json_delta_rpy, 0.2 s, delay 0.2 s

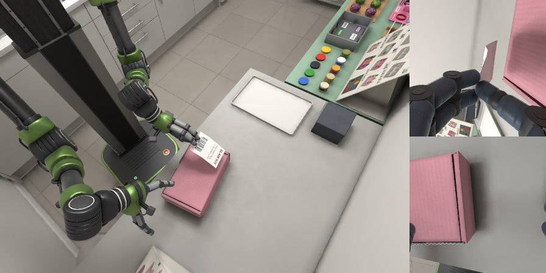R 690 -93 153, 24 26 -94, 35 -92 -17, 126, tips 0 -75 145, 12 74 146, -12 74 146. L 606 126 175, 89 31 -34, -32 -11 -94, 0, tips 0 6 144, 12 -6 146, -12 -6 146. Base. Camera 943 -57 844, -41 28 -87, 68 73 -9

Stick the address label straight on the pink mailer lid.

{"right": {"position": {"x": 0.1, "y": -0.4, "z": -0.1}}, "left": {"position": {"x": -3.6, "y": -15.6, "z": -3.4}}}
